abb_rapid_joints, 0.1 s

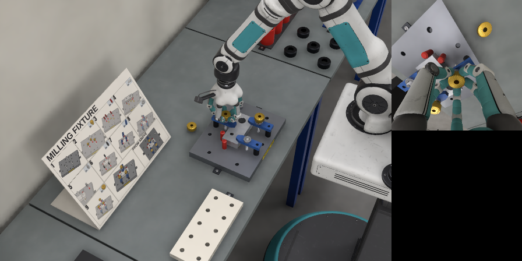R joints -1 31 119 0 30 94, 511 11 99, 0 0 -100, -4 -100 0, 27, tips 0 -22 145, 20 -7 145, 13 16 145, -12 18 146, -20 -7 146. Torso joints 772. Base. Camera 18 1176 1497, 30 -58 -76, -90 -44 -2
MoveAbsJ [-1.2,30.6,119.5,0.2,29.8,93.6], vmax, fine, tool0;
g_MoveTo 26.7;
Set_thumb [0.0,-21.7,145.2];
Set_index [20.3,-6.6,145.5];
Set_middle [12.8,16.4,145.5];
Set_ring [-12.2,17.7,145.5];
Set_little [-20.4,-7.4,145.6];
Set_torso [771.8];
Set_base [0.0,0.0,0.0];

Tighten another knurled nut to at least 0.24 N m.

MoveAbsJ [-1.3,30.4,119.6,0.0,29.9,120.3], vmax, fine, tool0;
g_MoveTo 11.8;
Set_thumb [0.0,-7.7,138.2];
Set_index [1.3,-1.6,134.5];
Set_middle [-0.2,1.4,134.5];
Set_ring [-1.2,-0.3,133.5];
Set_little [-1.4,0.6,134.6];
